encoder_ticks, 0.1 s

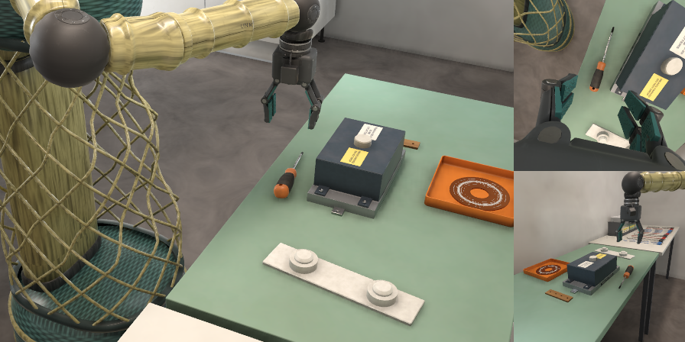R joints 79 46 89 115 -101 -85 152, 652 -133 1001, 1 0 -100, 99 13 1, 80. Torso joints 804. Camera 1088 -1362 1701, -32 78 -54, 92 40 3
2948,2569,3062,3359,897,1080,3781,80,804

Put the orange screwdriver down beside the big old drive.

done
